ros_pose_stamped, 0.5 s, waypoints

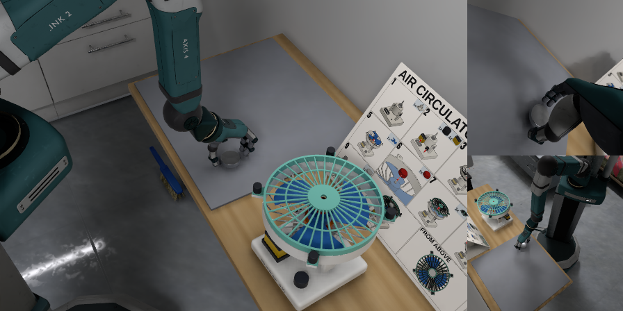R 453 -225 32, 0 0 -100, 85 -53 0, 60, tips 15 9 124, 21 84 125, 4 84 125. Base. Camera -249 -594 926, 59 30 -75, 45 -89 -1
pose: {position: {x: 0.4526, y: -0.2252, z: 0.0325}, orientation: {x: -0.874, y: -0.487, z: 0.000, w: 0.000}}
gripper: {position: 0.0600}
thumb: {thumb_x: 0.0151, thumb_y: 0.0092, thumb_z: 0.1241}
index: {index_x: 0.0211, index_y: 0.0844, index_z: 0.1253}
middle: {middle_x: 0.0042, middle_y: 0.0841, middle_z: 0.1252}
base: {forward: 0.0000, left: 0.0000, turn_left: 0.000}

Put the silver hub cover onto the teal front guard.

pose: {position: {x: 0.4526, y: -0.2249, z: 0.0254}, orientation: {x: -0.874, y: -0.487, z: 0.000, w: 0.000}}
gripper: {position: 0.0603}
thumb: {thumb_x: 0.0146, thumb_y: 0.0089, thumb_z: 0.1244}
index: {index_x: 0.0211, index_y: 0.0847, index_z: 0.1250}
middle: {middle_x: 0.0043, middle_y: 0.0841, middle_z: 0.1252}
base: {forward: 0.0001, left: 0.0000, turn_left: 0.000}
